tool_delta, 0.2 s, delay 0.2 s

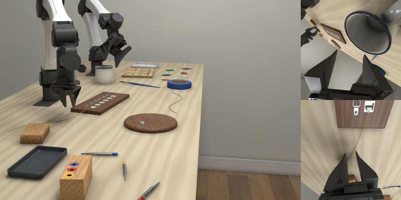R -275 383 1375, -3 100 -2, 99 3 -12, 27. L -182 324 1916, 19 60 -77, 64 52 56, 75. Camera 432, 0 26 97, 100 -1 0

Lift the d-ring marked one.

R537510485512488441500 L500500500
